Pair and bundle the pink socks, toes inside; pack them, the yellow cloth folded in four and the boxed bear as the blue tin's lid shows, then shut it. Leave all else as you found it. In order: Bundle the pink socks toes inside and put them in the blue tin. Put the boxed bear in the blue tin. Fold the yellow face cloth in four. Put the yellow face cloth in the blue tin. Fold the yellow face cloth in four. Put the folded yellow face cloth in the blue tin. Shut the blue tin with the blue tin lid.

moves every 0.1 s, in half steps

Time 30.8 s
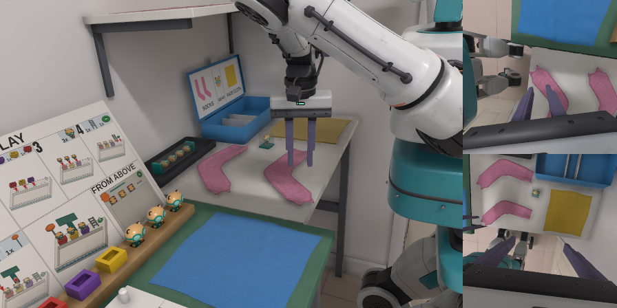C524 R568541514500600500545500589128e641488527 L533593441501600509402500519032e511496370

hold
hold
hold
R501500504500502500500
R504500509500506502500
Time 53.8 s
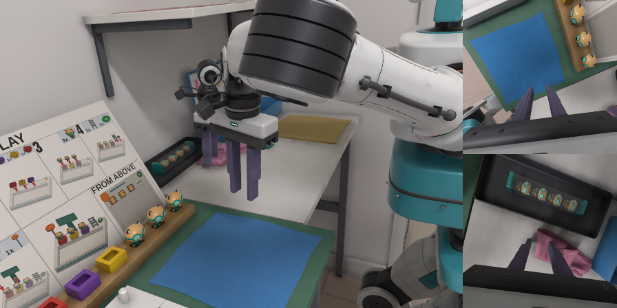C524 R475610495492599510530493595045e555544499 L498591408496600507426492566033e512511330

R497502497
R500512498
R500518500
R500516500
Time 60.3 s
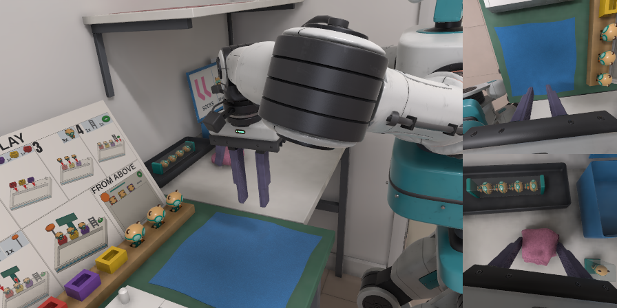C524 R488613502476595520564500577088e571546525 L503591399504600508411500545033e515517320

R500500500500500500490
R500500500500500500490
R500500500500500500490
R500500500500500500490
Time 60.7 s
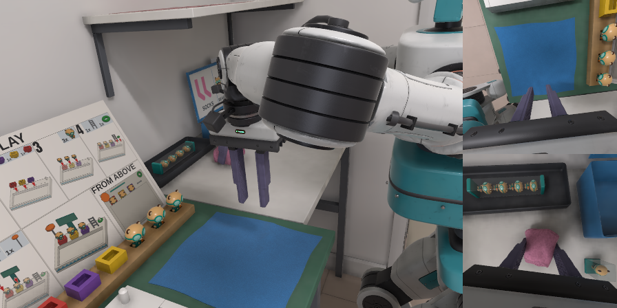C524 R488613502476595520564500577075e571546525 L503591399504600508411500545033e515517320

R500500502500500500490
R500500500500500500490
R500500500500500500490
R500500500500500500490
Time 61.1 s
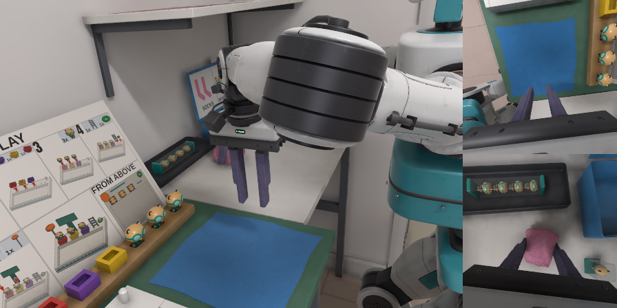C524 R488613502476595520564500577055e571546525 L503591399504600508411500545033e515517320

R500500500500500500490
R500502500500500500490
R500502500500500500490
R500500500500500498490
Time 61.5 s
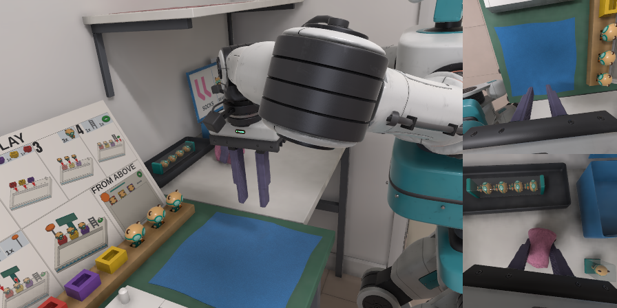C524 R488613502476595520564501577037e571546525 L503591399504600508411500545033e515517320

R500500500500500498490
R500500500500500500490
R500502500500500500490
R500502500500500500490
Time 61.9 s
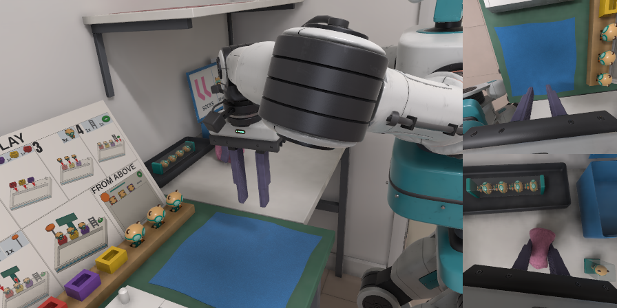C524 R488613502476595520564500577035e570546525 L503591399504600508411500545033e515517320

R500500500500500500490
R500500500500500500490
R500502500500500500490
R500502500500500500490
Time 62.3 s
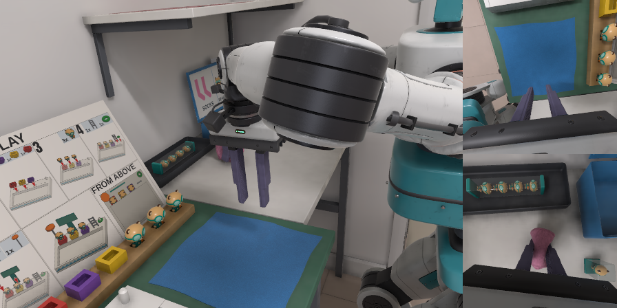C524 R488613502476595520564500577027e570546525 L503591399504600508411500545033e515517320

R500500500500500500490
R500500500500500500490
R500502500500500500490
R500502500500500500490
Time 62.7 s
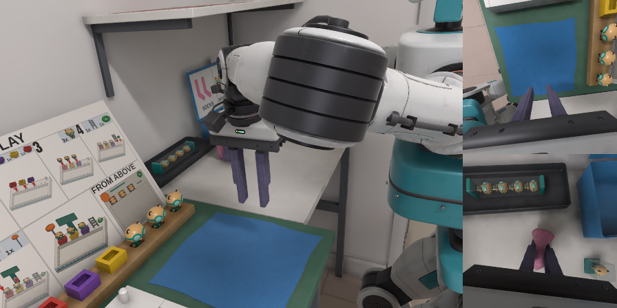C524 R488613502476595520564500577018e570546525 L503591399504600508411500545033e515517320

R500502500500500500491
R500500500500500500491
R500500500500500500491
hold
R500502500
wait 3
R500456500504488507500
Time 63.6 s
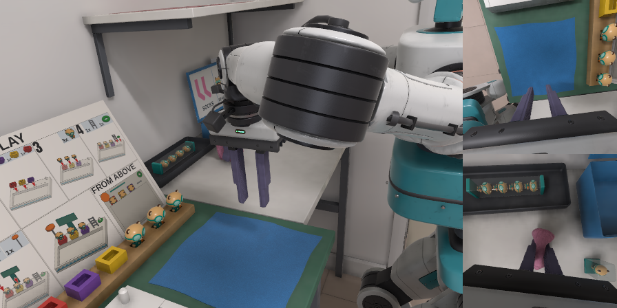C524 R488612502476595520564500577018e570546525 L503591399504600508411500545033e515517320

R502410500509476514500
R501390504512472518500
R501400514510474516500
R502428545507482511500
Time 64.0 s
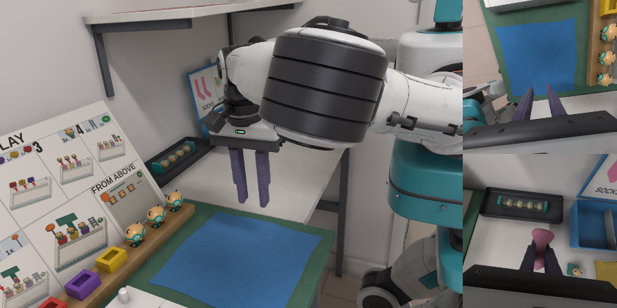C524 R489590505460589521548501588018e577537531 L503591399504600508411500545033e515517320

R503458575503490505500
R502482596
R501494604
R502500606
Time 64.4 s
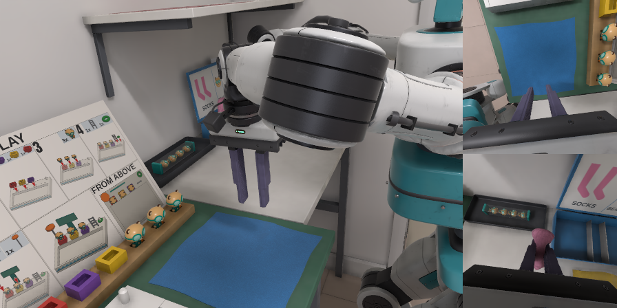C524 R489587526458588521545501589018e586536538 L503591399504600508411500545033e515517320

R502500606
R504500606502498501500
R503504602502498500500
R501524592499500494500
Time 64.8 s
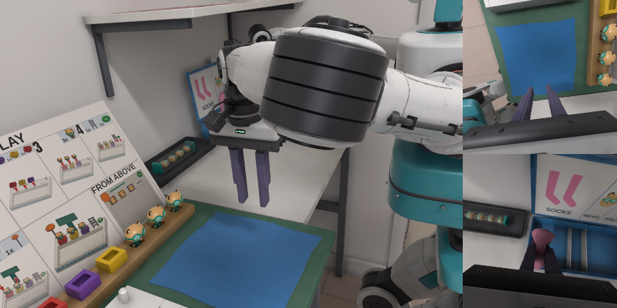C524 R490587549459589520545500589018e592537542 L503591399504600508411500545033e515517320

R499548576496500491500
R500568543493500485500
R499576515492500483500
R498568500494500485500
